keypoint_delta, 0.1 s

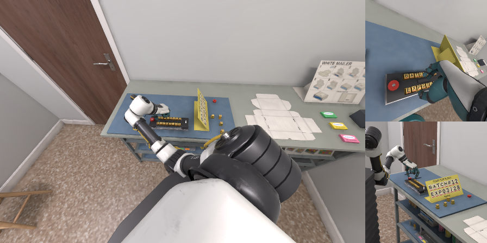R -128 585 474, -1 100 0, 67 0 74, 40, tips 15 20 125, 24 75 125, 6 74 125, -10 40 66, -22 39 60. Base. Head -46 53. Camera 1548, 0 80 60, 100 0 0

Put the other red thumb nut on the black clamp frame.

R500500500t500500500i499500500m500500500r500500500l500500500 B474478514
